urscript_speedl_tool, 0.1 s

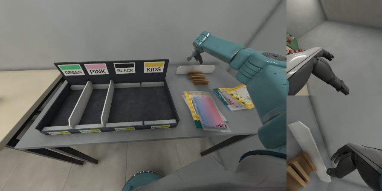R 402 341 644, 61 79 4, -6 0 100, 29, tips 15 24 125, 21 68 126, 4 69 126. L -319 -201 -74, 18 -24 95, 96 24 -12, 96, tips 15 12 123, 21 -106 124, 4 -106 125. Base. Head -20 48. Camera 459, 0 74 67, 100 0 0

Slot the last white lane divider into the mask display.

speedl(in_tool([0.056, -0.011, 0.075, -0.04, -0.09, -0.07]), a=5) # right
rq_move(209) # right
set_thumb([0.000, 0.000, 0.000]) # right
set_index([0.000, -0.014, 0.001]) # right
set_middle([0.000, -0.012, 0.001]) # right
speedl(in_tool([0.000, 0.000, 0.000, 0.00, 0.00, 0.00]), a=5) # left
rq_move(0) # left
set_thumb([0.000, 0.000, 0.000]) # left
set_index([0.000, 0.000, 0.000]) # left
set_middle([0.000, 0.000, 0.000]) # left
set_base([0.000, 0.000, 0.00])
set_head([0.00, 0.00])
